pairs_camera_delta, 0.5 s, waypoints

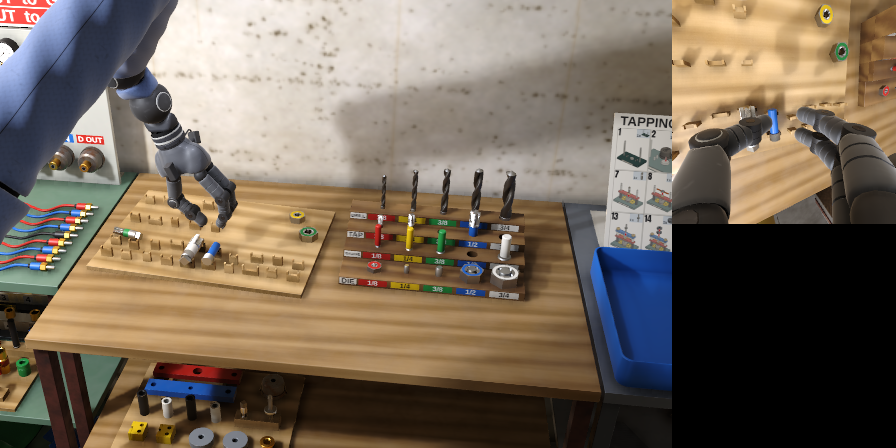R -250 -16 1648, 34 78 52, 89 -10 -44, 30, tips 0 -27 176, 15 26 178, -15 26 178. Base. Camera 967, 1 -85 -53

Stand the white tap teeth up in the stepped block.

position x=-57 y=+17 z=+17 rotation rx=-13.2 ry=-1.2 rz=-2.7 grip=+1 thumb thumb_x=+0 thumb_y=+0 thumb_z=+0 index index_x=+0 index_y=+0 index_z=+0 middle middle_x=+0 middle_y=+0 middle_z=+0 | base forward=+0 left=+0 turn_left=+0.0
